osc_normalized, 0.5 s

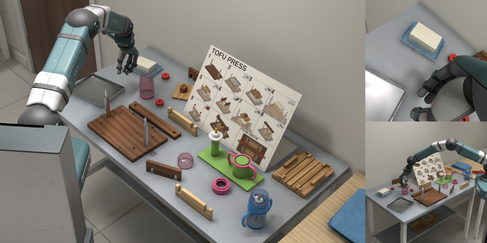R 726 -90 925, -21 34 -92, 76 -54 -38, 18, tips 15 30 124, 21 63 126, 4 63 126. Base. Camera -988 -460 2137, 76 6 -65, 8 -100 1

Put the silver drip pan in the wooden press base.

[-0.001, 0.003, 0.003, 0.000, 0.000, 0.000, 0.62, 0.000, 0.000, 0.000, 0.000, 0.000, 0.000, 0.000, 0.000, 0.000, 0.397, 0.024, 0.164]
